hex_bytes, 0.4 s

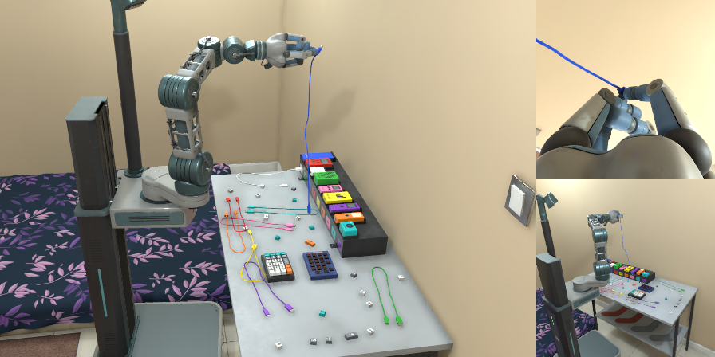R 154 450 1775, 99 4 17, 4 -100 1, 0, tips 0 21 128, 9 0 153, 0 -19 96, -9 0 153. Base. Camera 1115, 1 46 89, 100 -2 0

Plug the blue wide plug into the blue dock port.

C5F7767E2806A847EAFFF800800800800800800800800800800800800800800800
